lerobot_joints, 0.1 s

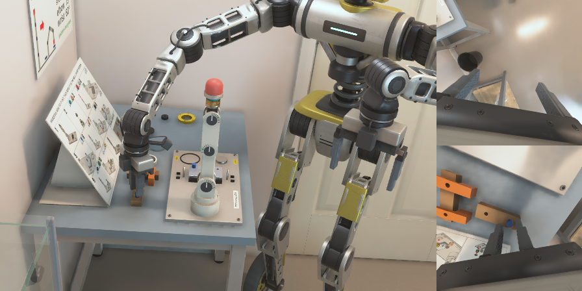R joints 68 37 -98 48 92 -62 34, 533 -354 48, 0 0 -100, 38 92 0, 25. L joints 90 38 -75 77 -93 104 -142, 528 235 353, 0 0 -100, 0 100 0, 110. Torso joints 454. Base. Camera 1469 452 936, -74 -44 -51, -55 83 8
{"right_j1.pos": 67.9, "right_j2.pos": 37.2, "right_j3.pos": -98.4, "right_j4.pos": 47.8, "right_j5.pos": 91.6, "right_j6.pos": -62.0, "right_j7.pos": 34.0, "right_grip.pos": 23, "left_j1.pos": 89.9, "left_j2.pos": 38.3, "left_j3.pos": -75.5, "left_j4.pos": 76.7, "left_j5.pos": -93.4, "left_j6.pos": 104.1, "left_j7.pos": -142.0, "left_grip.pos": 100, "t1.pos": 454.3, "forward.pos": 0.0, "left.pos": 0.0, "turn_left.pos": 0.0}

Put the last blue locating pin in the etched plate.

{"right_j1.pos": 66.2, "right_j2.pos": 35.9, "right_j3.pos": -97.9, "right_j4.pos": 45.2, "right_j5.pos": 91.7, "right_j6.pos": -60.8, "right_j7.pos": 32.8, "right_grip.pos": 23, "left_j1.pos": 90.0, "left_j2.pos": 38.3, "left_j3.pos": -75.5, "left_j4.pos": 76.8, "left_j5.pos": -93.4, "left_j6.pos": 104.1, "left_j7.pos": -142.0, "left_grip.pos": 100, "t1.pos": 454.3, "forward.pos": 0.0, "left.pos": 0.0, "turn_left.pos": 0.0}
